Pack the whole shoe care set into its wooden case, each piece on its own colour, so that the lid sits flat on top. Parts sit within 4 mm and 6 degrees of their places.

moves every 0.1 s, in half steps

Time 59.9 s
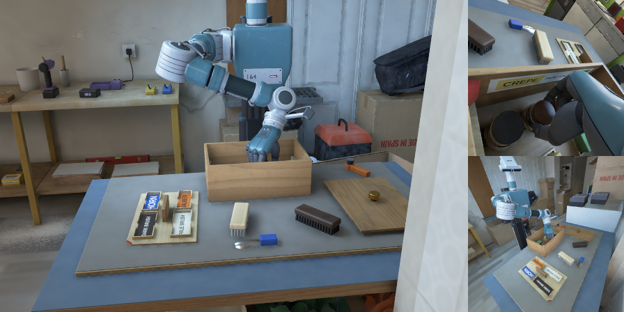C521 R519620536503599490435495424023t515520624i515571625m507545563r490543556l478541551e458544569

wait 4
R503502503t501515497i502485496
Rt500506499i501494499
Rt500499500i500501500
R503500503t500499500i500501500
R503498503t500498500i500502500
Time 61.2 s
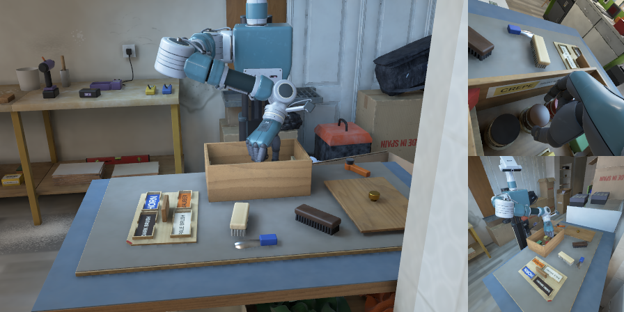C521 R519614537503599490435495424031t515515624i515577625m507544565r490541558l478541553e458541570

R501404504m500498508r500499505l501498506
R503400503m499500506r500500503l501499504
R503410503m499500504r500500502l501499504
R501428501m500501503r500500502
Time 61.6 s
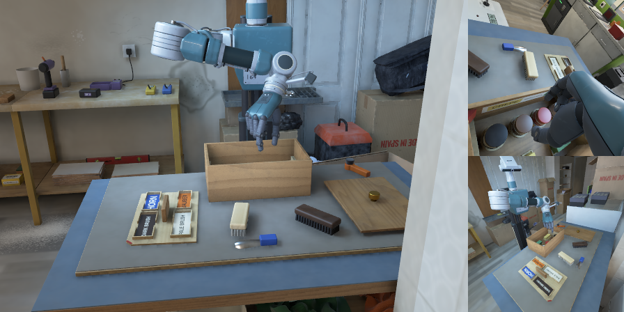C521 R519594537503599490435495424031t515515624i515578625m506543573r490541562l479539558e455530571

R501446501t500501500r500500502
R501470501r500500502l500500501
Rr500500502
hold
hold
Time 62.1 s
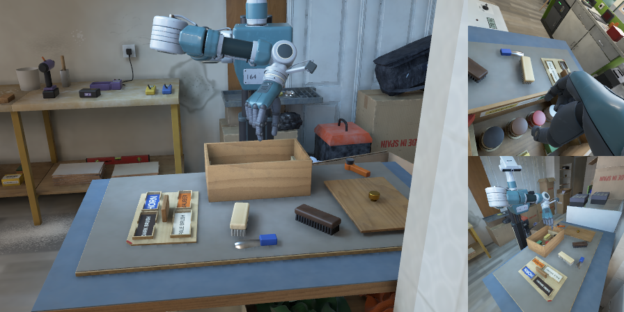C521 R519589537503599490435495424031t515515624i515579625m507544574r490541565l479539559e454526573

B500499504
Rr500499501 B501495515
B503489532
B506482549
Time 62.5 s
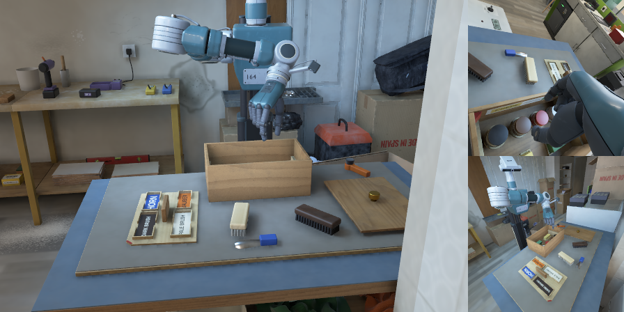C521 R523589537503599490439495421031t515515624i515579625m507544574r490540566l479539559e456527570

B507478561
B508476569
B508475572
R504498504 B508476570
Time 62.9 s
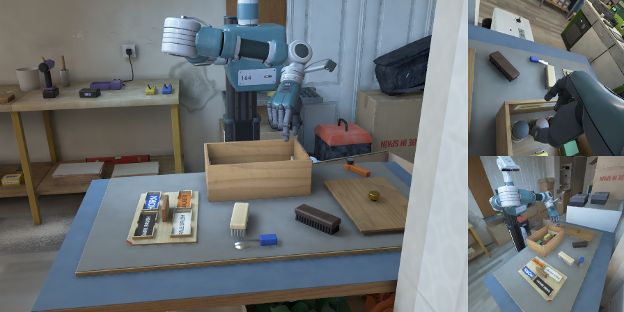C521 R537589536505599491455495411031t515515624i515579625m507544574r490540566l479539559e466527556

B507478564
B506482553
B505486539
B503492522
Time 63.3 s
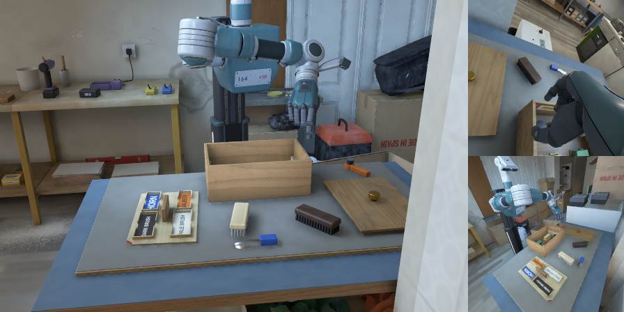C521 R550589538506599492470495405031t515515624i515579625m507544574r490540566l479539559e477527546

hold
hold
hold
hold
